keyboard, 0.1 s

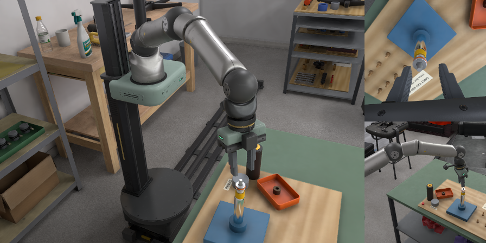R 126 554 621, 5 99 -12, 91 0 40, 39. Base. Camera 801, -3 54 84, 100 5 0

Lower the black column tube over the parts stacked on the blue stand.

> d7 r1 w20
